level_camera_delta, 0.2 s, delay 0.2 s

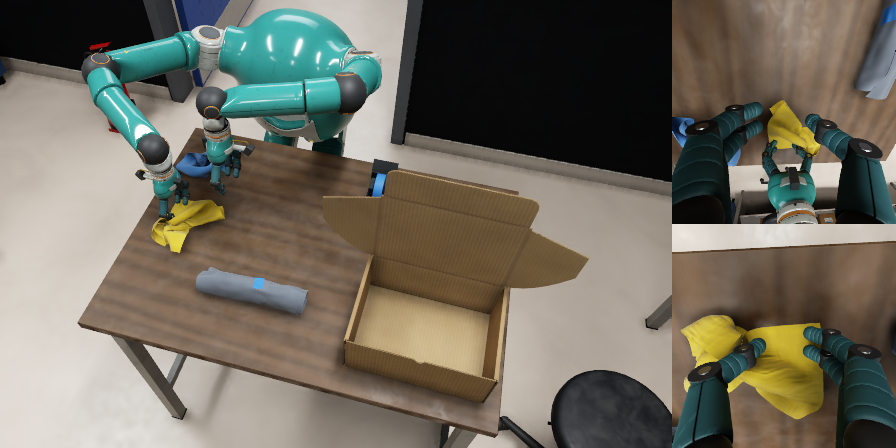R -430 1167 918, 0 100 2, 25 -2 97, 41, tips 0 -29 145, 12 29 146, -12 29 146. L -268 1027 899, -1 100 -8, -26 -8 -96, 47, tips 0 33 145, 12 -31 147, -12 -32 147. Base. Camera 1184, 1 80 60, 100 -1 0

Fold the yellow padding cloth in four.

R500505501502500500501t500499501i500499501m500498501 L500500500500500500501t500500500i500500500m500500500
